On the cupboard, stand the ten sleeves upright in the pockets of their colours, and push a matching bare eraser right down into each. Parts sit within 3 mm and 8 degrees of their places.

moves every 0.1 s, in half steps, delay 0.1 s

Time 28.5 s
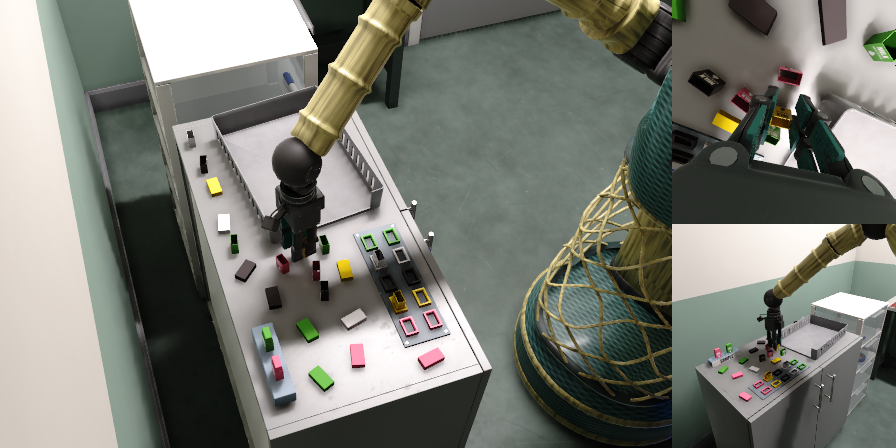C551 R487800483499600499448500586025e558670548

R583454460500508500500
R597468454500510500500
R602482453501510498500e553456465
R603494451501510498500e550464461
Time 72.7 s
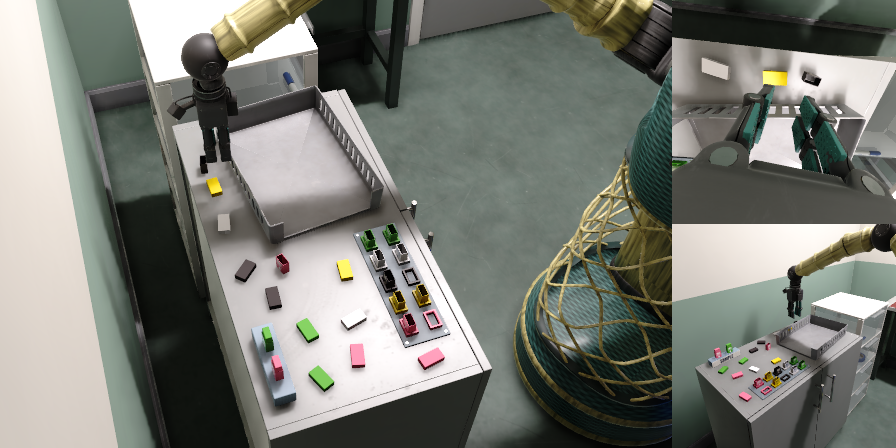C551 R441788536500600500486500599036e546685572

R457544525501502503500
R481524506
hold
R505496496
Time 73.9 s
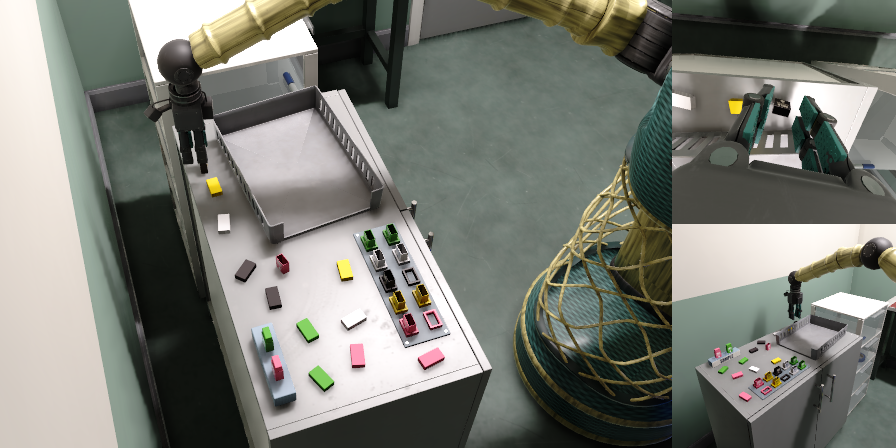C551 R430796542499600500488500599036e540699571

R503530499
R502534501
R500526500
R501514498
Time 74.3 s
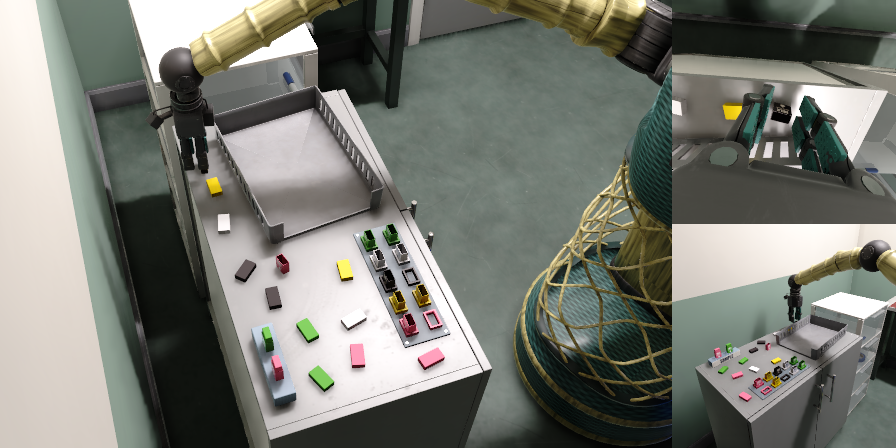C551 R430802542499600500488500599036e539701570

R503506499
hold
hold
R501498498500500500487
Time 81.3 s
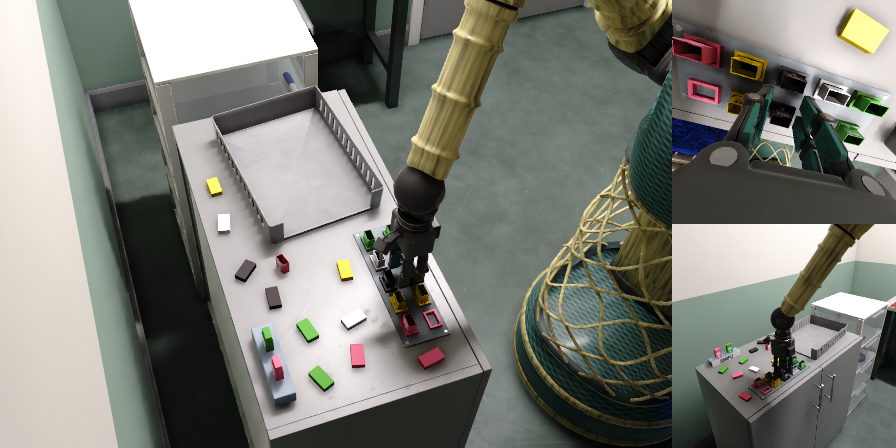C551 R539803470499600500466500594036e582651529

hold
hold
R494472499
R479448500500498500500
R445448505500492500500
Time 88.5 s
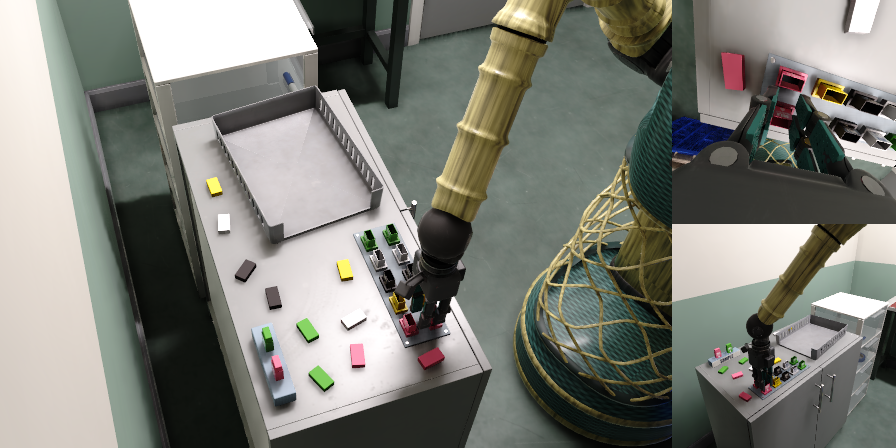C551 R547802445499600500467500594025e589654514

R500508500
hold
hold
R500500500499500502511
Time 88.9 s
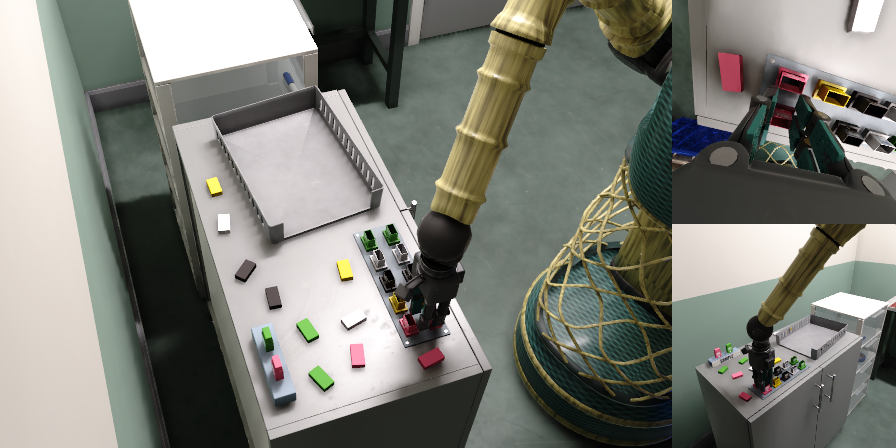C551 R547804445498600499467500594025e588655513

hold
hold
hold
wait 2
R498474499498498499500
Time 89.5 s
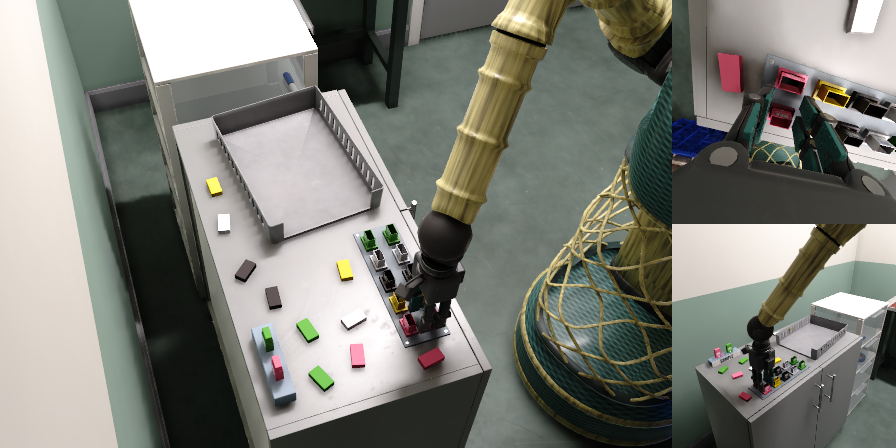C551 R547804445498600499467500594036e589655513

R489452499495490502500
R468448501486472506500e474482570
R450460500477454508500e442498596
R438472501475446509500e423516610
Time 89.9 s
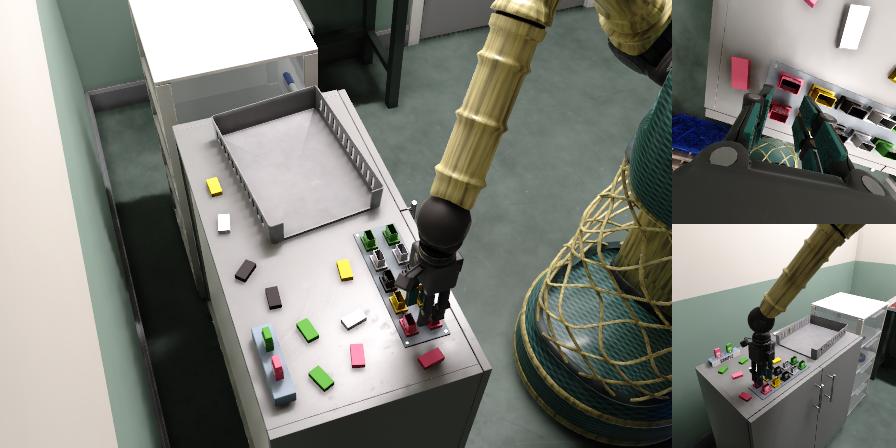C551 R544796445496600494457504590036e587652521

R434480501472444510500e413534616
R435486499472442510500e405554622
R435494499472442510500e409568615
R432502500470442509500e419574600
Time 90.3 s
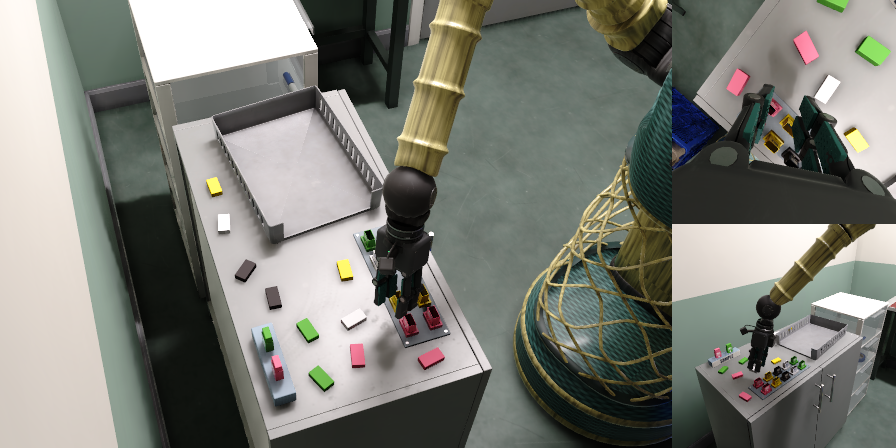C551 R530791445497596472423515562036e568659546

R433506498470444509500e429580587
R433506498471444512500e427600586
R433508498471442512500e423624588
R430512499470442509500
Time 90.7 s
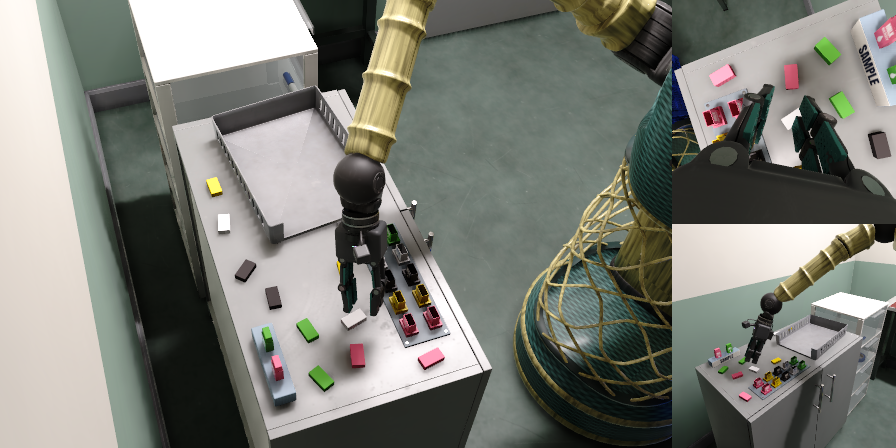C551 R515791444507588453404518519036e551677565

R430514499470444509500
R431512497469444511500
R432510495469444511500
R443510497475452509500
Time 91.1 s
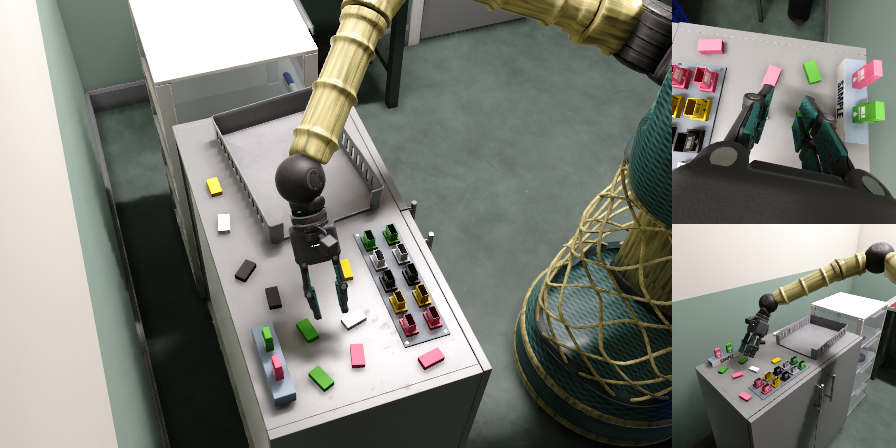C551 R500794444524578442404510473036e538707577

R457510495481464506500
R480504496489480503500
R497500496
hold
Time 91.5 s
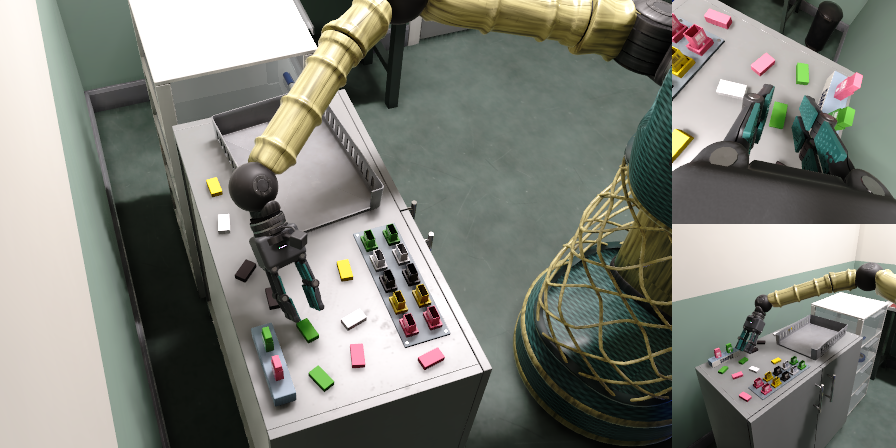C551 R490796444538571440415501447036e534722574

R504498497500500500500
R501500498
hold
hold
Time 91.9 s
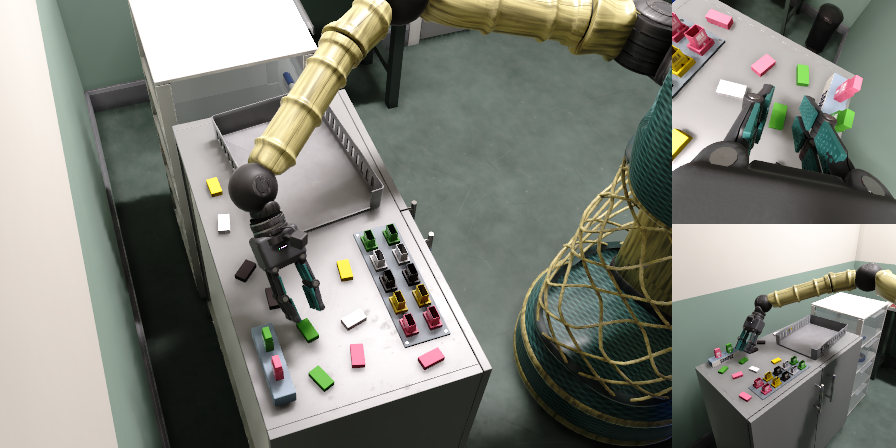C551 R490796443538571440415500447036e534723574

hold
R503498499
R504498497
hold
R501498498
hold
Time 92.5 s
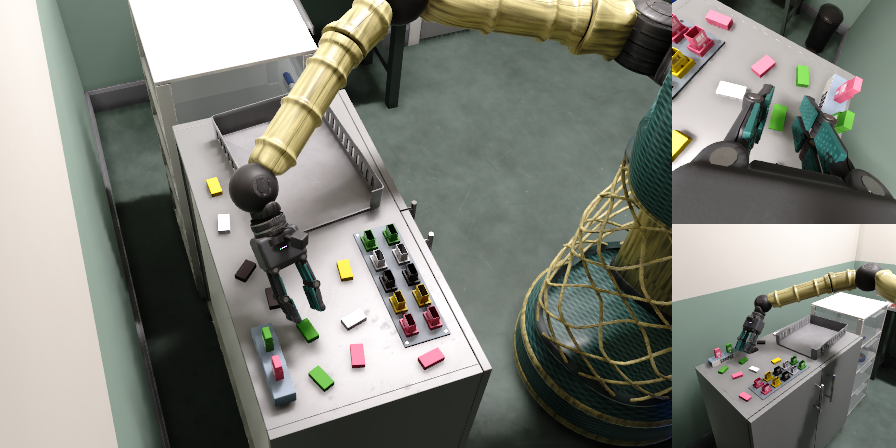C551 R490795443538571440415500447036e534722574

hold
R501520503
R500538504
R500542504
R502534501
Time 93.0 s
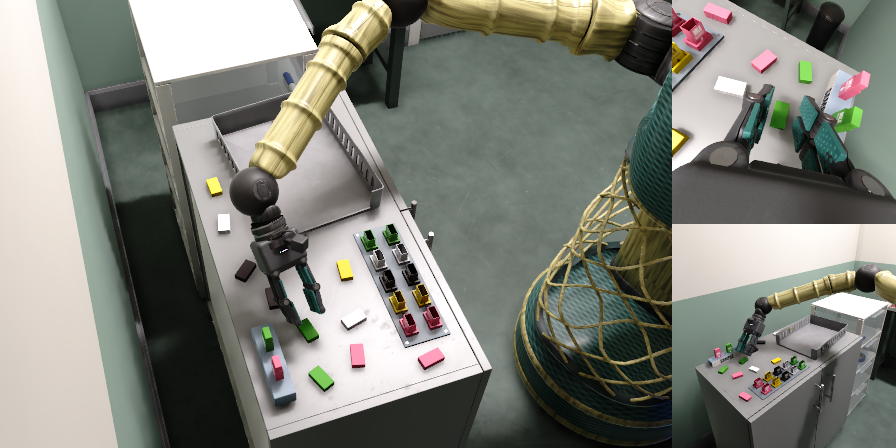C551 R490800444538571440415500447036e533724573

R503520499
R503508499
hold
R500500500499500502479
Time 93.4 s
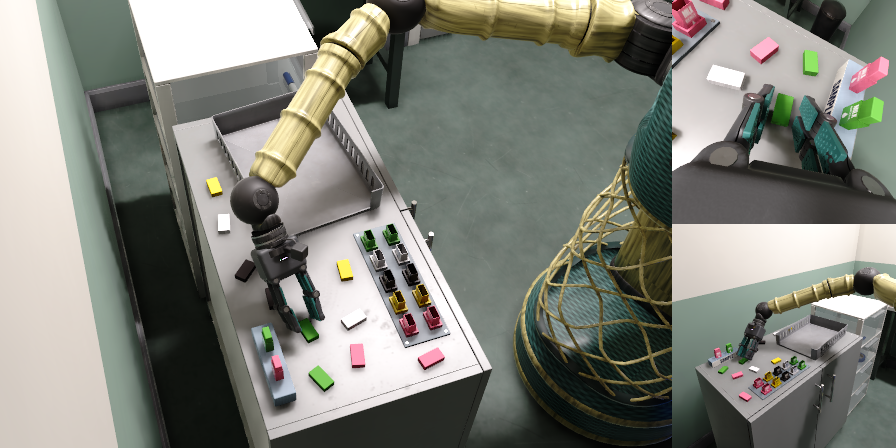C551 R490805444538570440415500447036e533727573

hold
hold
R503500499
hold
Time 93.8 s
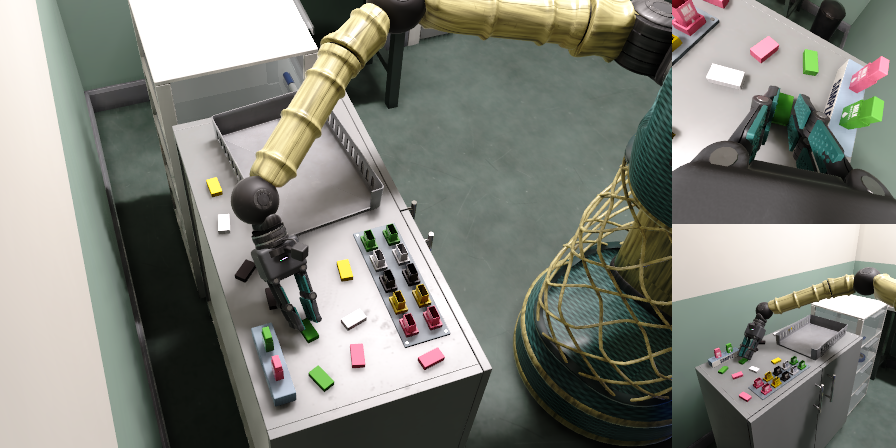C551 R490805444537570440415499447023e533727573

hold
R500500500500500500490
hold
hold
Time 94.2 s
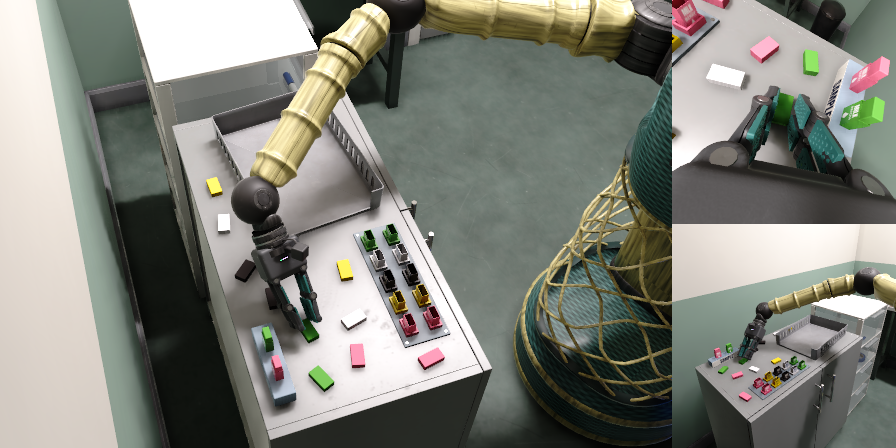C551 R490805444538570440415499447023e533727573

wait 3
R507484504502498505500
R516468513505492512500
R532456533512480529500
R550458550517470545500
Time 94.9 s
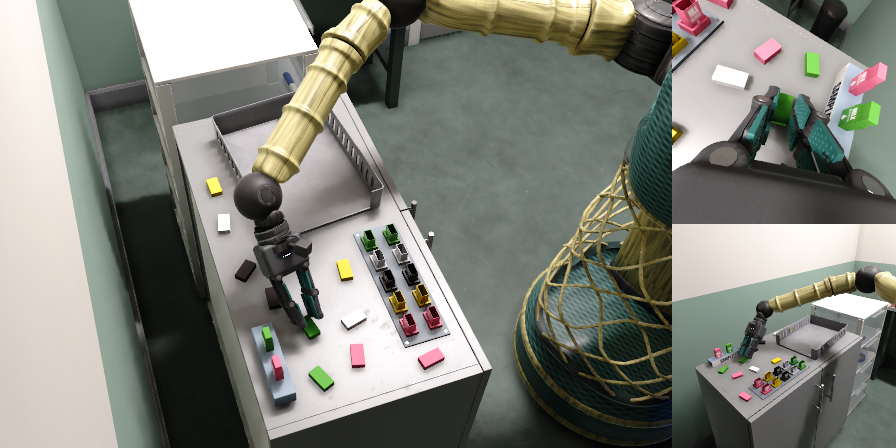C551 R491802445536573441417497445023e534723575

R557458558520466552500e528404549
R559462559522466553500
R559468559521466550500
R559470559520464552500
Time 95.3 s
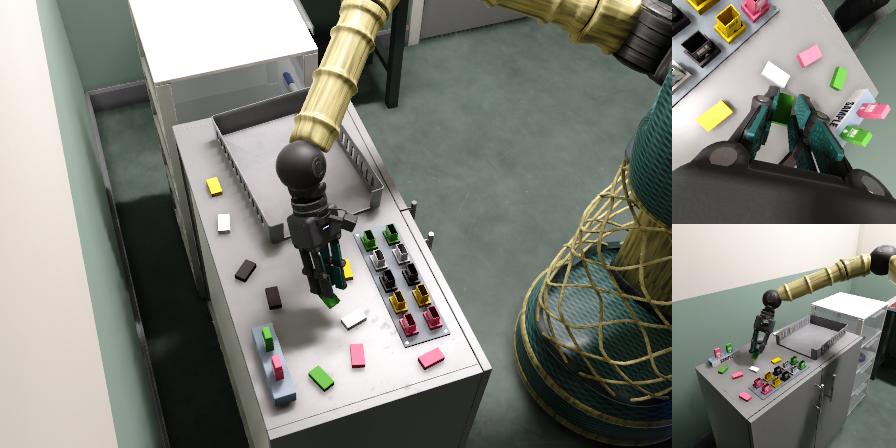C551 R502794457517589458437477426023e539703585

R561472560522464553500
R561478560522466553500e551406518
R561484560522466553500e554410513
R560490562523466551500e555412503
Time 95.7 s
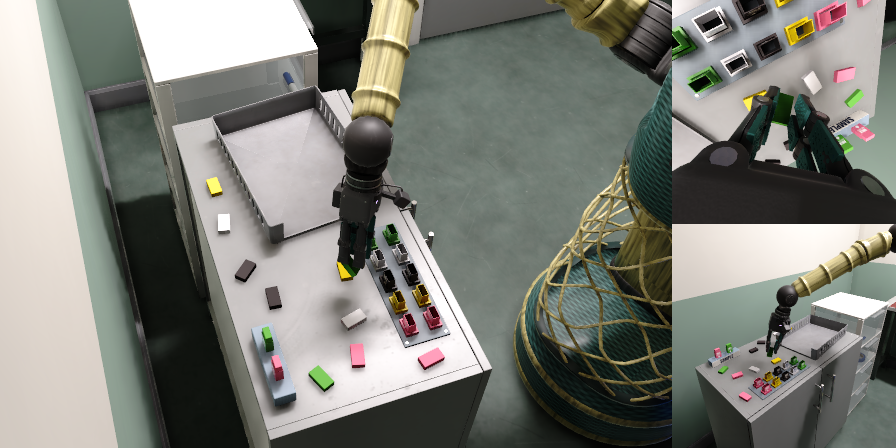C551 R515788471489595472469470410023e549682592

R560496562523466551500e555416495
R560504562522466553500e549430490
R558512561521466550500e534452491
R556516560520468547500e519476494
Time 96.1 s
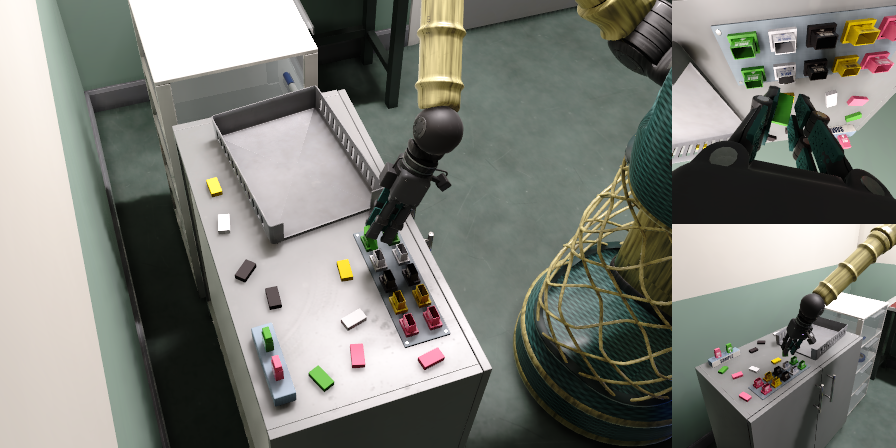C551 R527787485458588479505479402023e561665593

R550518554518470546500e505494496
R543516546515474540500e497504494
R526512528510484524500e493506492
R511508508
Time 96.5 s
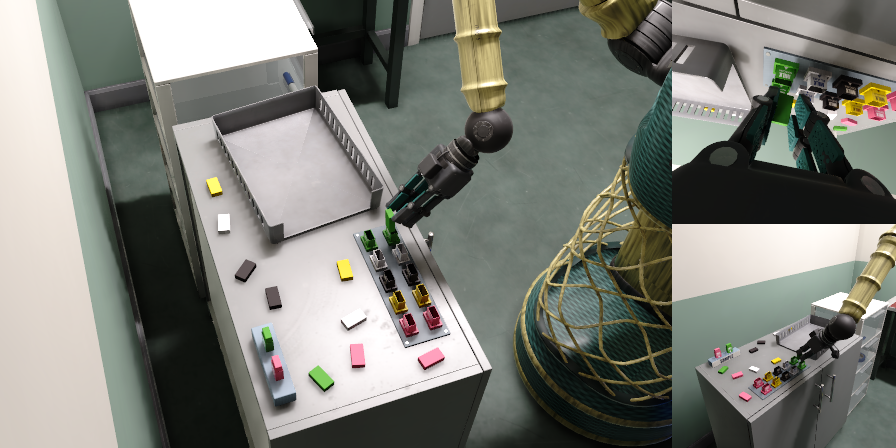C551 R538791497435572477531498405023e563663592

hold
hold
hold
hold
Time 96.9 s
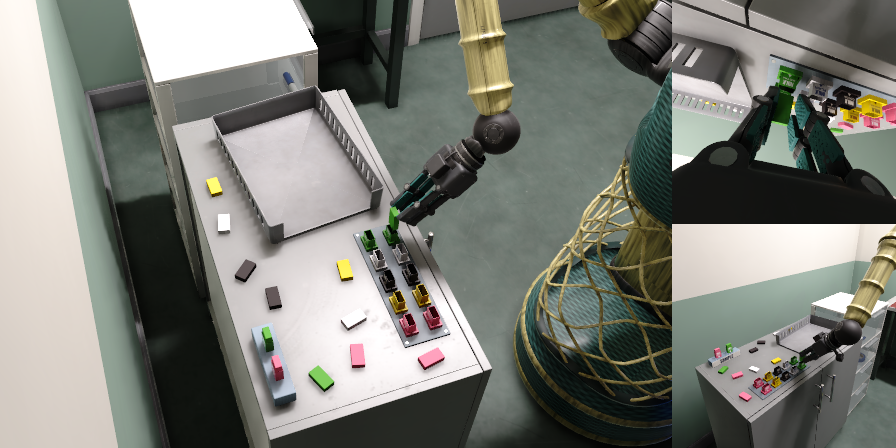C551 R539792498433571477533500406023e562663591

hold
R500500500
R497500501
hold
R500500500
hold
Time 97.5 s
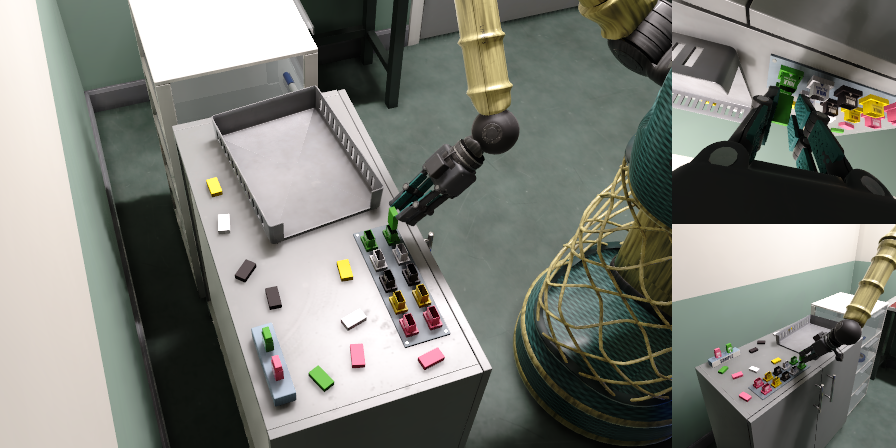C551 R539792498433571477533500406023e562664592

hold
R503508499
R503516499
R500516500
R500512500
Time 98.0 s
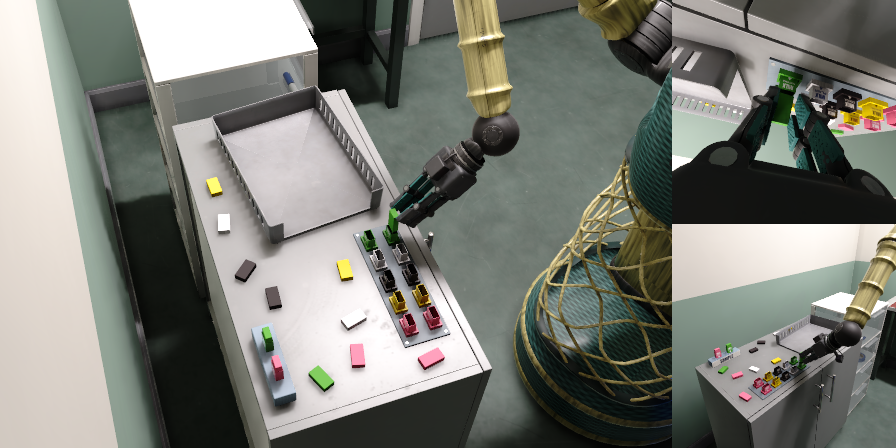C551 R539794498433571477533500406023e561665590

R502512501
R502512501
hold
R500508500
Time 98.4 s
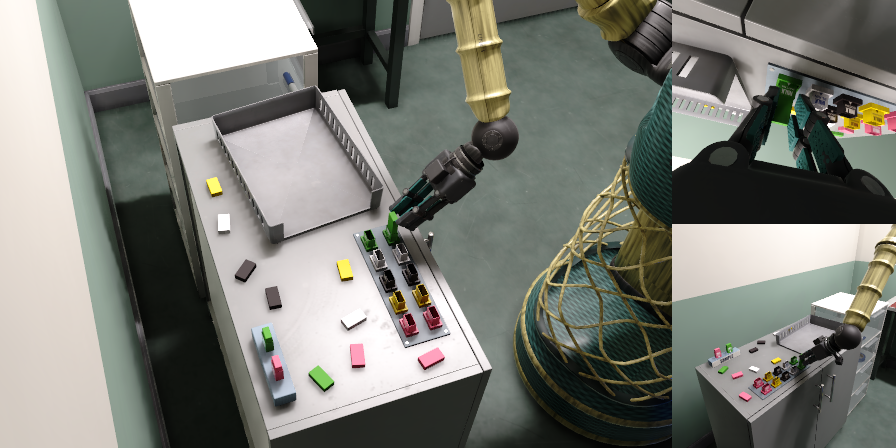C551 R539796498432570477533500406023e559667589

hold
hold
R500516500
R500526500501502498500
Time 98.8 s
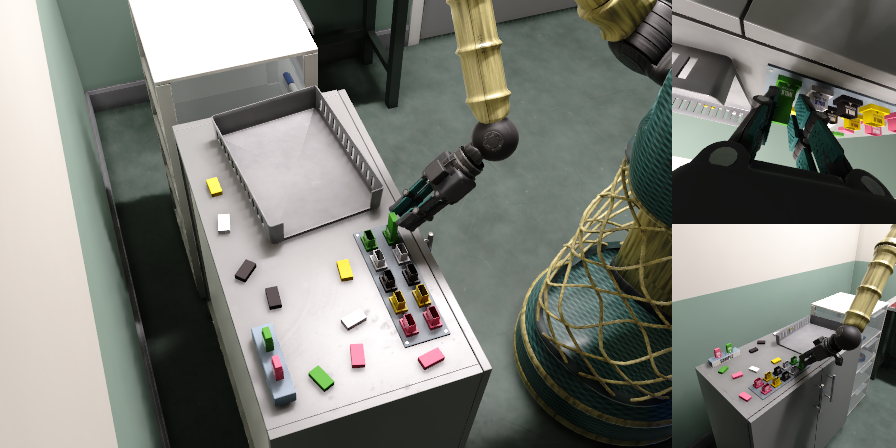C551 R539797498432570476533500406023e559667589

R500538500
R500544500
R500536500
R500522500
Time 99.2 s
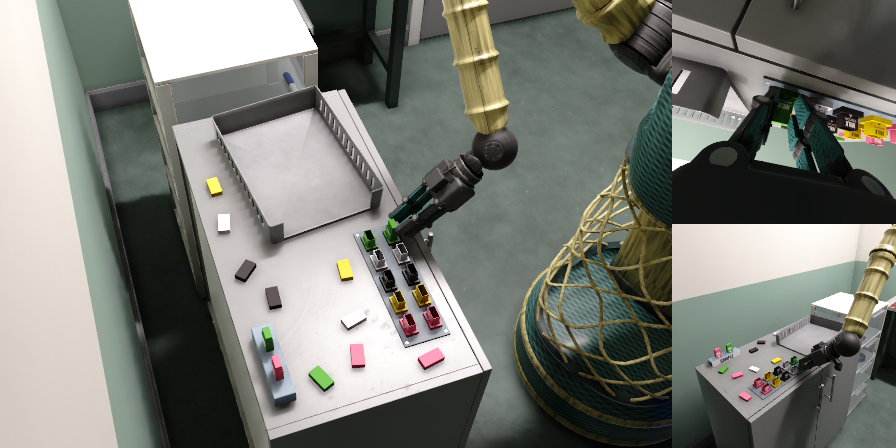C551 R539802498431569477532500405023e555671586

hold
hold
R502506501e501500507
R502500501503500495513e504496509
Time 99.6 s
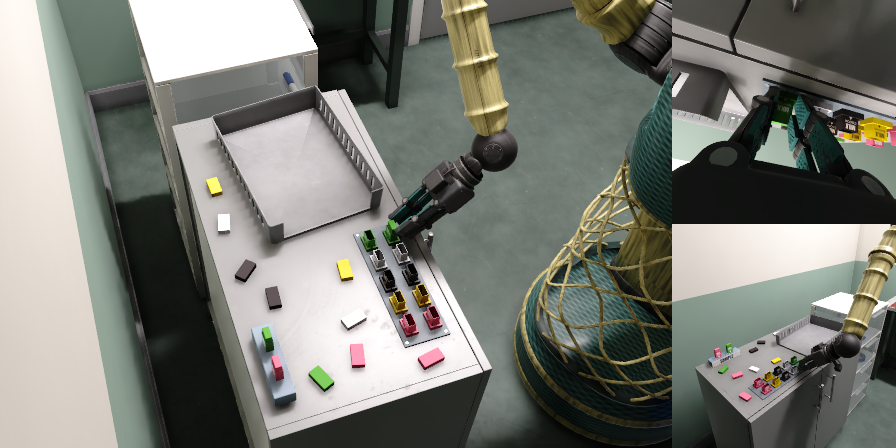C551 R539803498431568477532500405023e555672585

R502498501e504494505
Re503494504
hold
hold
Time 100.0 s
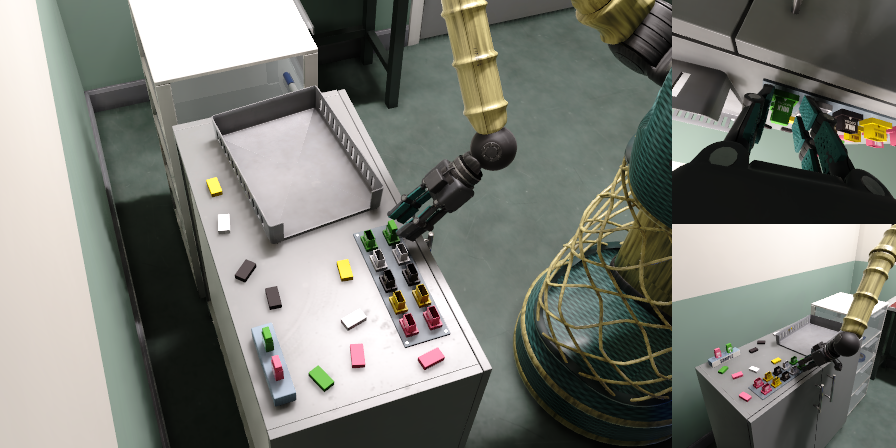C551 R539802498432570478532501405036e555671586

hold
R501480498
R498462499
R486448504500506500500
R468444510500516500500
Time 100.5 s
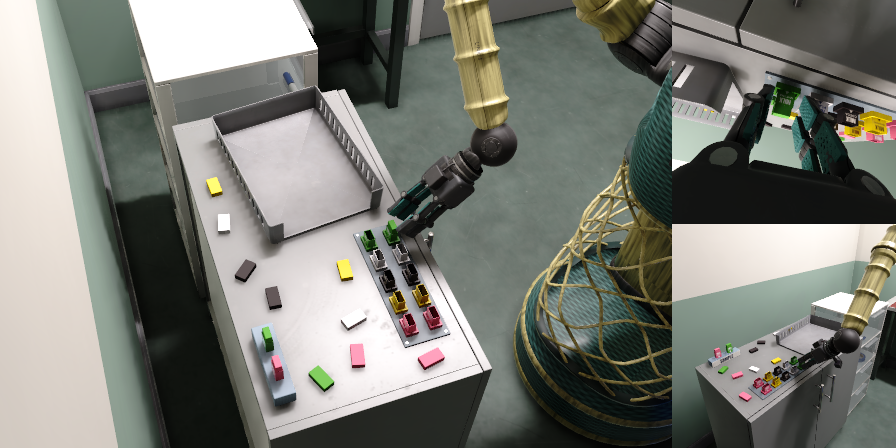C551 R539798498432570478532501405036e558668588

R437448516500528500500e528466511
R413452523500540500500e521476500
R399458527500548500500e514482487
R395464527500550500500e504490475
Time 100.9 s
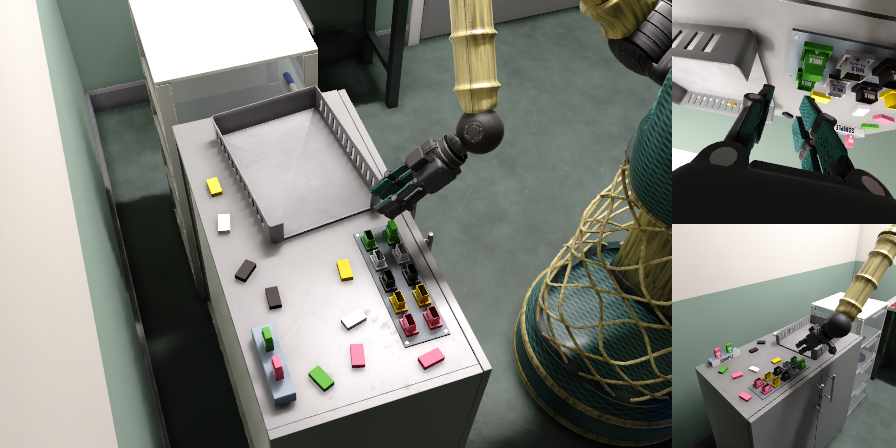C551 R526787501430570491513500401036e564660590

R392472528500550500500e496498469
R391478530502550501500e488506464
R390484532501550503500e481516460
R390488532501550503500e476524455
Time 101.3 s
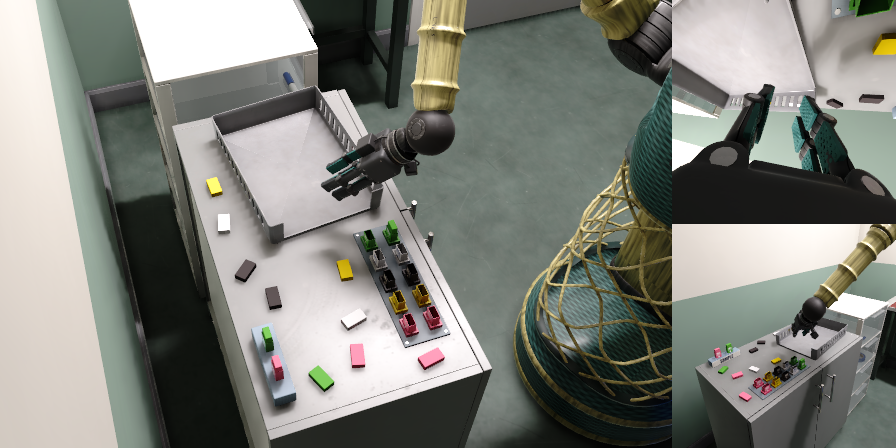C551 R503780508432571517475500403036e564660585

R391494530502550501500e471532453
R391498530502550501500e464542449
R387506533501552503500e460552444
R387514533499550502500e456564442
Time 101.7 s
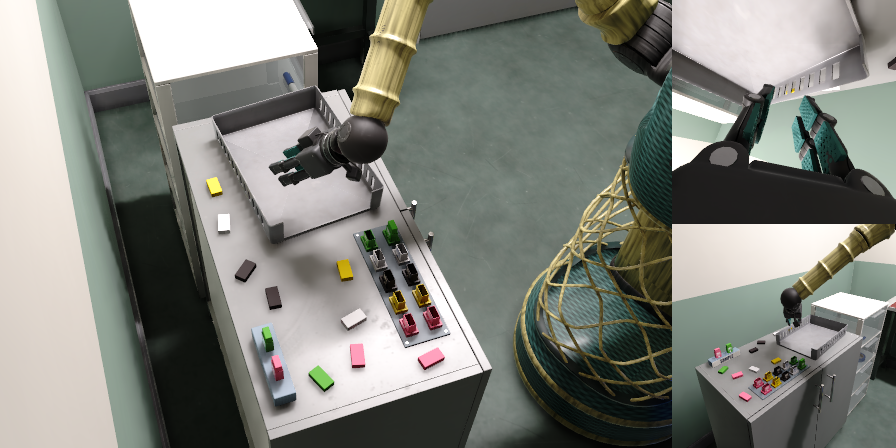C551 R478778514443571541441500419036e558667575

R387524533499550502500e453576439
R389530533501548503500e451588435
R403542529502542501500e453596439
R423552525502534501500e460596447
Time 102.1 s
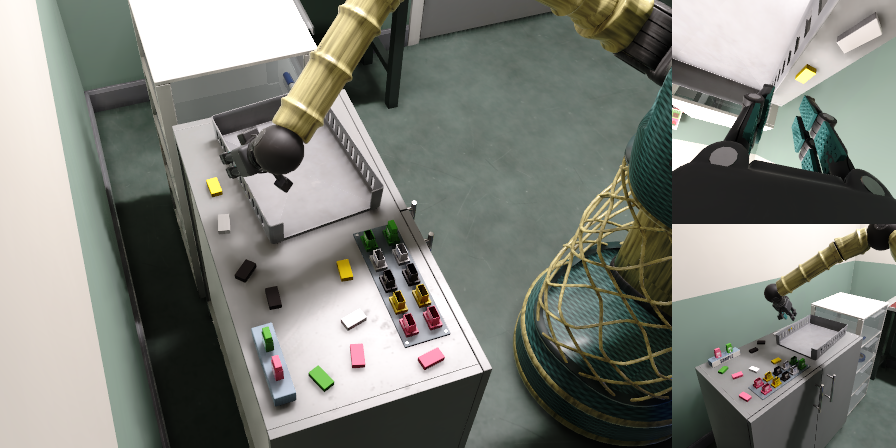C551 R454782521463572559415499447036e548683562

R453556516501520503500
R480550507501508503500
R496528503
hold
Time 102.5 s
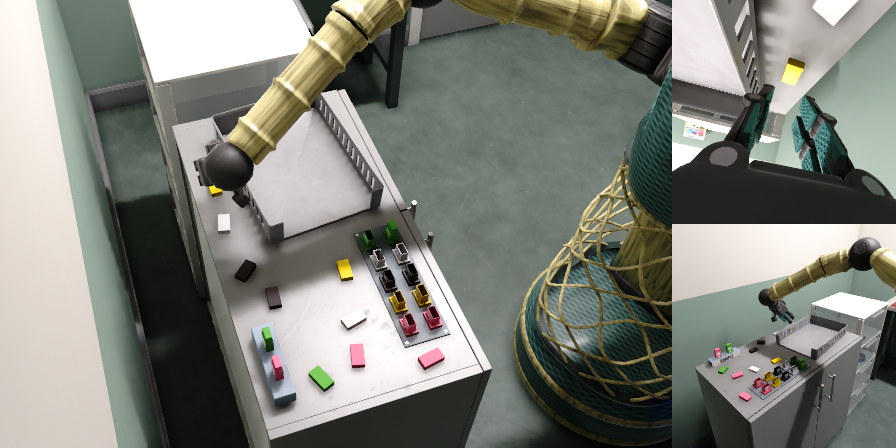C551 R442794524474572565407500463036e542699554

hold
hold
hold
R501522498
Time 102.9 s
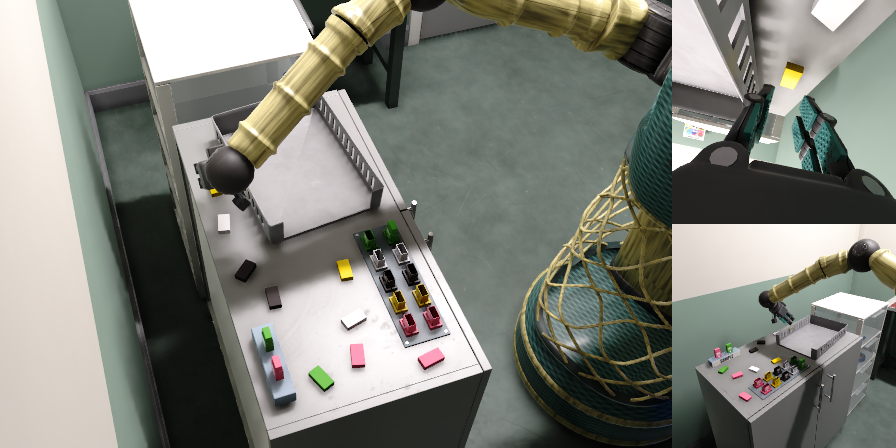C551 R442795524473571565407499463036e542700553

R501542498
R500546500
R500534500e492522498
R503518499
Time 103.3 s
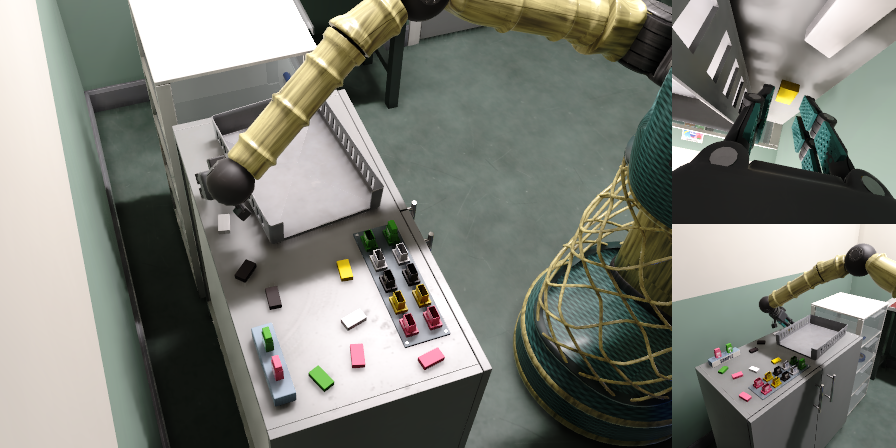C551 R442803524473571565407499463036e540703552

R503508499
hold
hold
R502498501500500500479
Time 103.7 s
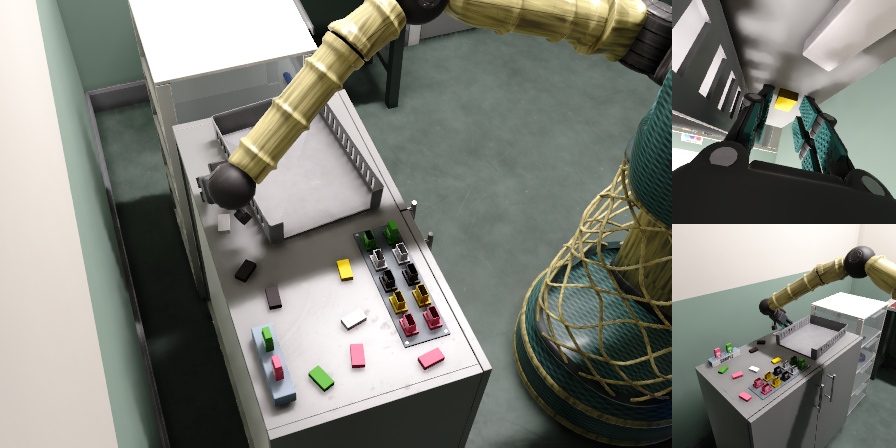C551 R442805524473571565407499463036e540705552

hold
hold
hold
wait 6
R503476499
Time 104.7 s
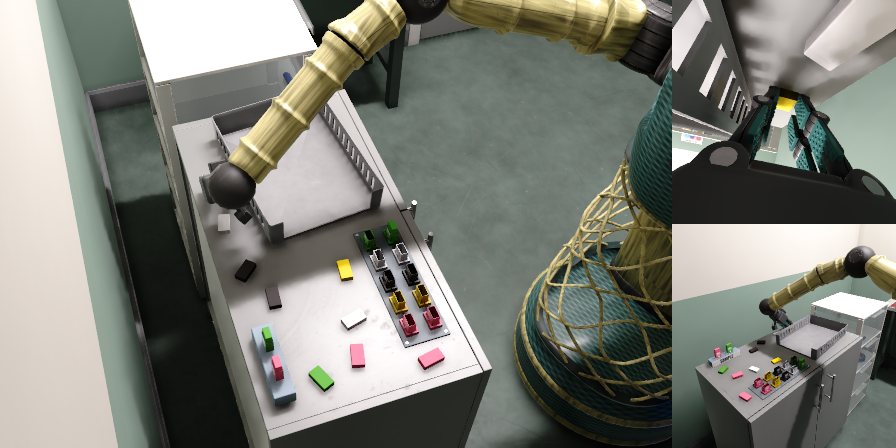C551 R442805524473571565407499463023e540705552

R503454499
R507436495499498497500
R516432488498496492500e512462520
R540430467491486479500e514452537
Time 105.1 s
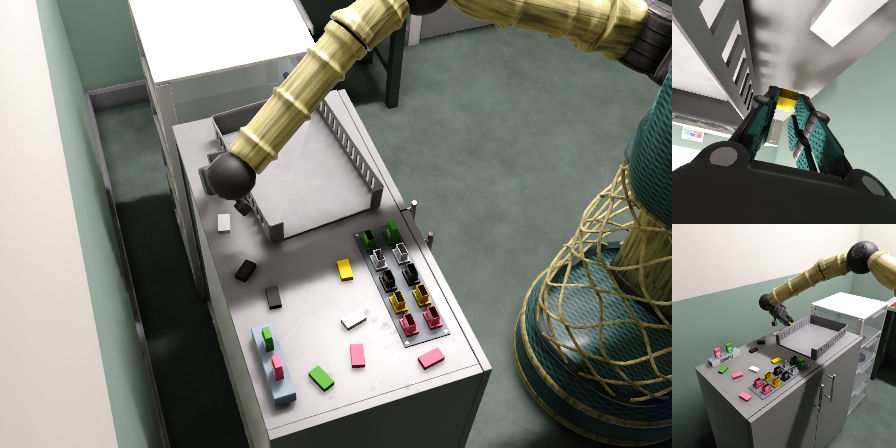C551 R443797524473572564408500462023e541700553

R568434446484474466500e518444546
R587442431480466457500e516454547
R594456423480464453500e511472542
R593472420479464450500e503490533
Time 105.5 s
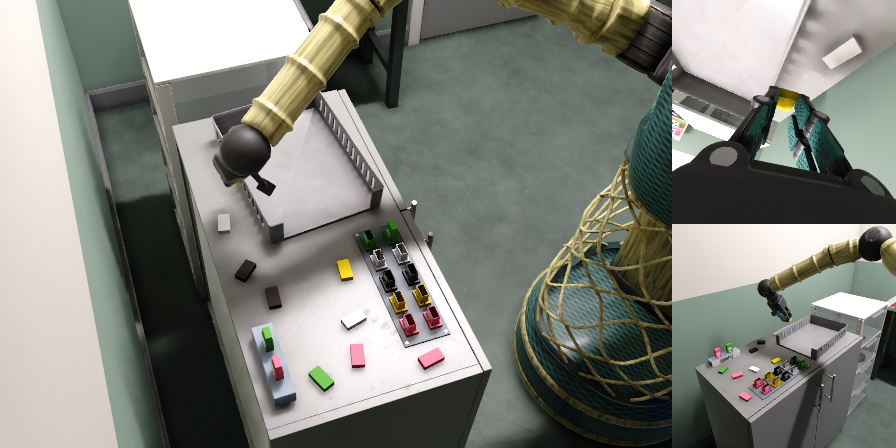C551 R456783514480583552418515445023e545689562

R593482420477464449500e497502526
R593490420477464449500e494514515
R594498421477464449500e488526505
R593508420477464449500
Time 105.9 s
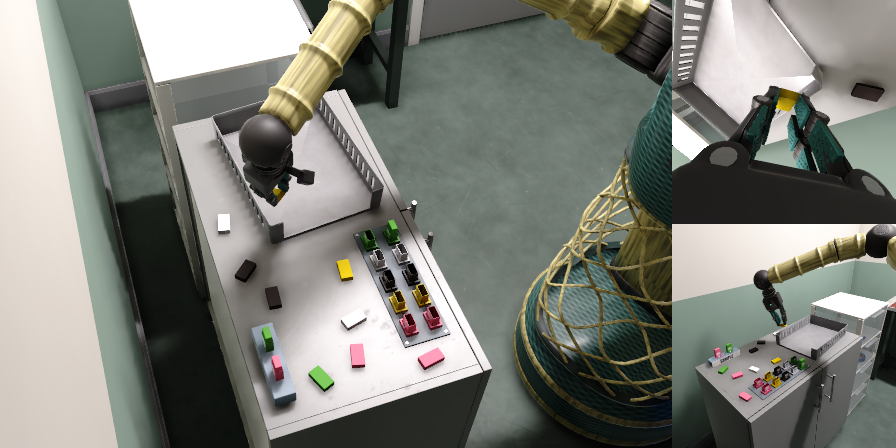C551 R476778497500593536445530422023e545688568

R594516419476464448500
R594522419477464449500
R594526419477464449500e479558468
R592528418477464449500e480564462
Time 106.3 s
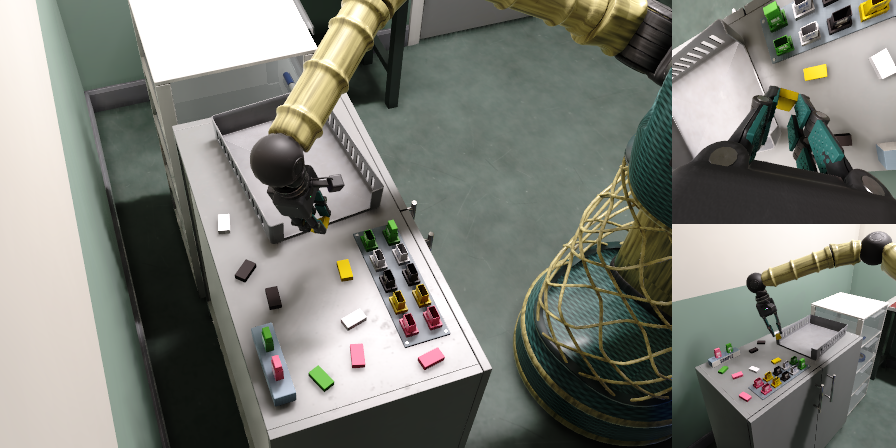C551 R497781480527593525481531407023e542695564

R592532418477464449500e483568452
R592532418477464449500
R591530419478466452500
R574524433482474461500
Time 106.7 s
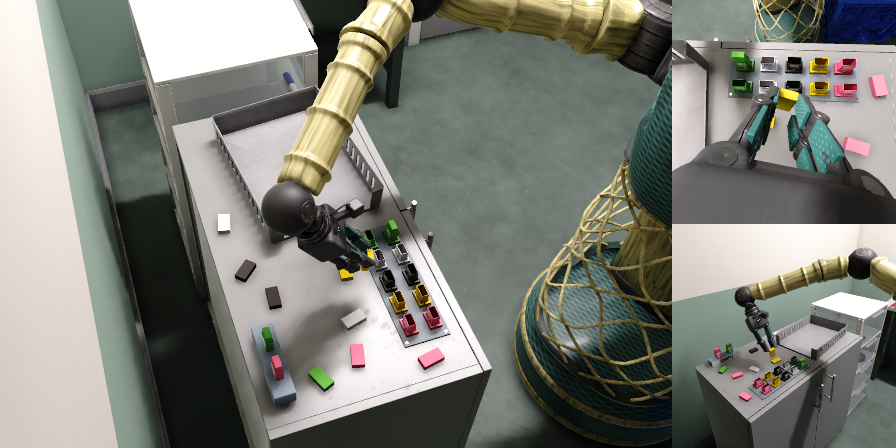C551 R517787463553581522517515403023e538709554

R554520454487482470500
R528516477492490485500
R509510491
hold
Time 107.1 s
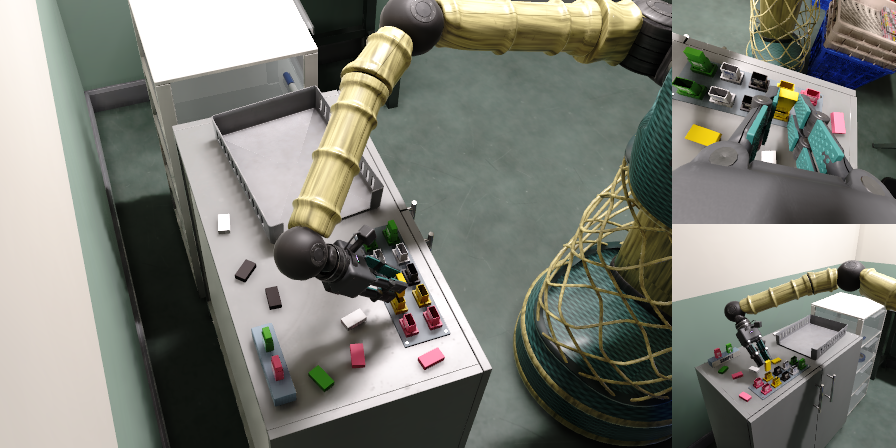C551 R529791453566571525534501406023e538718544

hold
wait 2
R502500501
hold
R500500500
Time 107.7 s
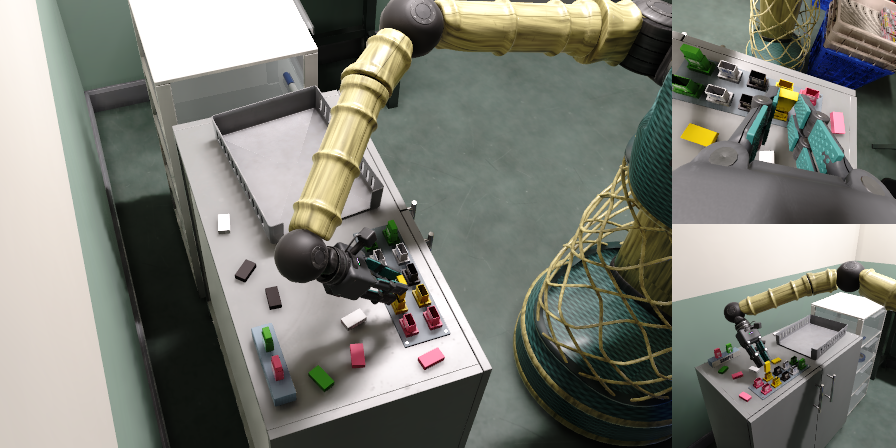C551 R529792452567571524534500406023e538718544

hold
R500500500
hold
R502500501
R502508501
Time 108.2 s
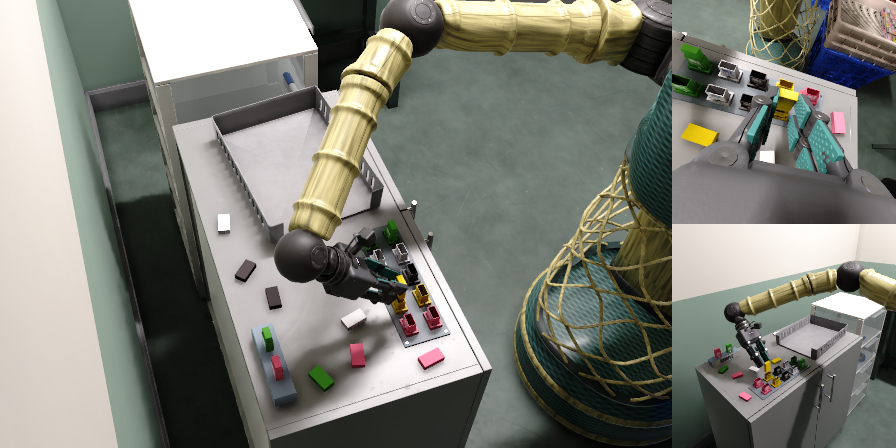C551 R529792452567571524534500406023e538718544

R502514501503500499500
R502514501
R500512500
R500512500
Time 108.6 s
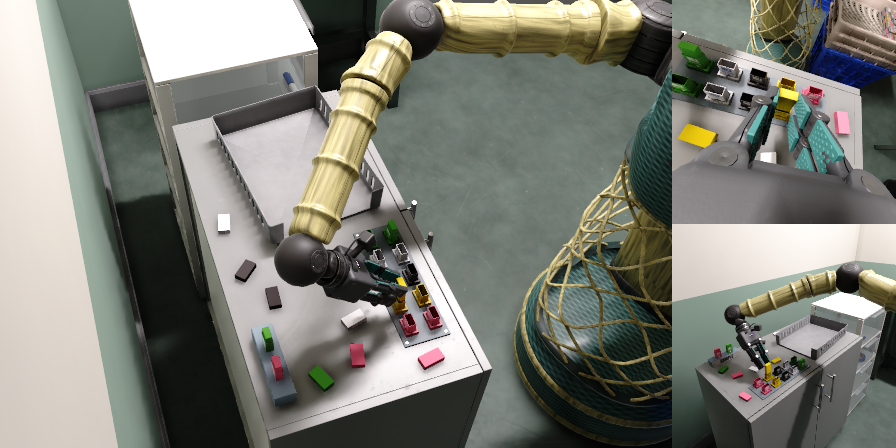C551 R529794453567570525534501406023e538719543

R502512501
R502510501
hold
hold
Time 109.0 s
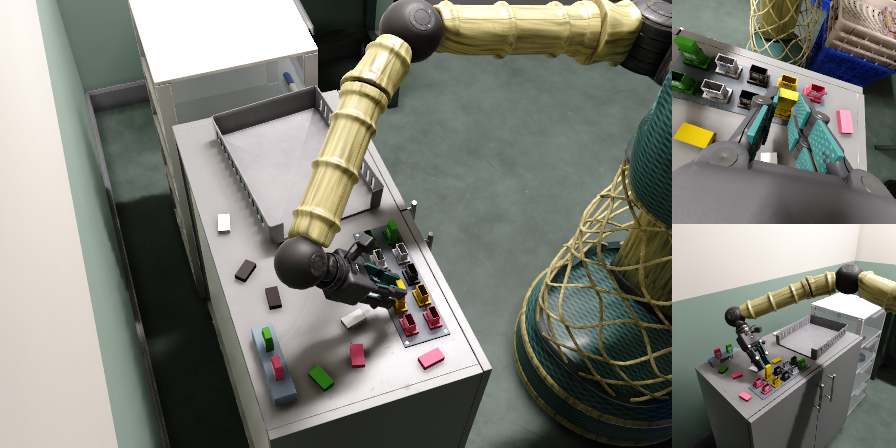C551 R529796453567570525534501406023e538720543

R503514499
R503526499
R502536501
R502540501
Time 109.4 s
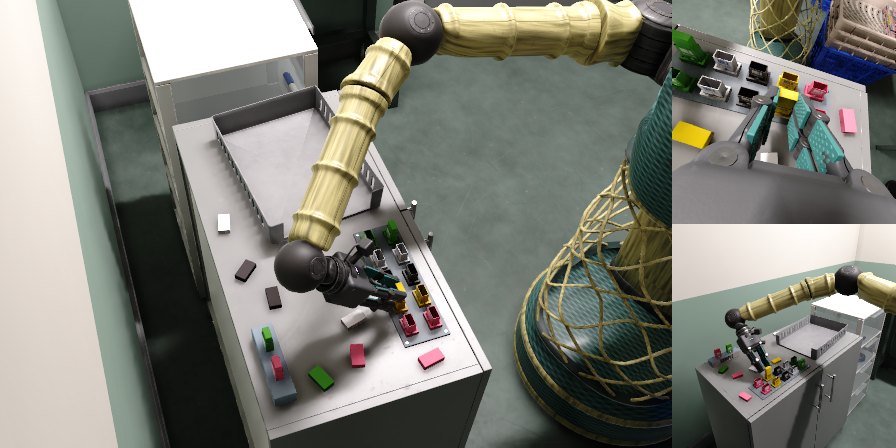C551 R529799453567570525534501406023e538722542

R502530501e497518505
R502518501
hold
hold
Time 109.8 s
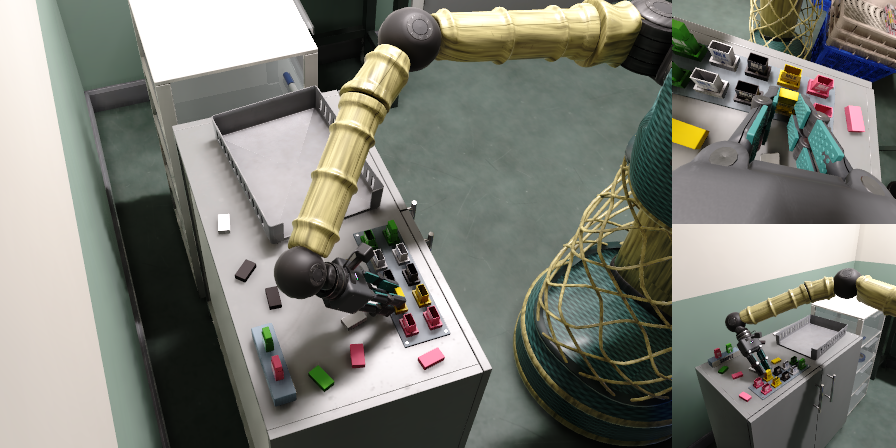C551 R529802453568569525534501406023e537725542

R502506501
R502498501498500504513
hold
R500496500
hold
